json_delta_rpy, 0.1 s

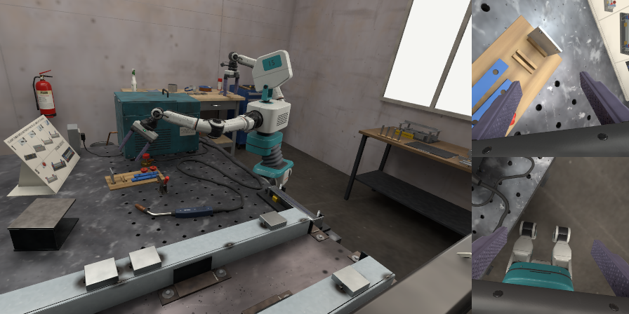R 373 -4 383, 0 0 -100, 0 -100 0, 128. L 396 854 145, 34 45 -82, 76 38 53, 89. Base. Camera -735 1642 719, 48 -79 -39, -83 -55 10

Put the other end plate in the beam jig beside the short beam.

{"left": {"position": {"x": 1.5, "y": 10.8, "z": -3.0}, "rotation": {"roll": 3.7, "pitch": 4.0, "yaw": -5.0}}}
